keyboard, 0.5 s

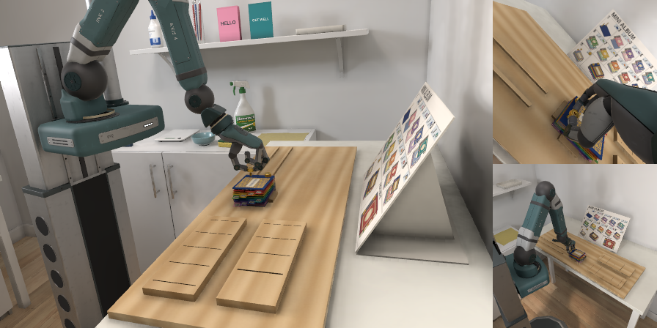R -19 347 979, 0 100 0, 98 0 -20, 5, tips 17 32 106, 18 60 108, 7 45 63. Base. Camera 414, -3 31 95, 100 9 0

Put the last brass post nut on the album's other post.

> f4 x5
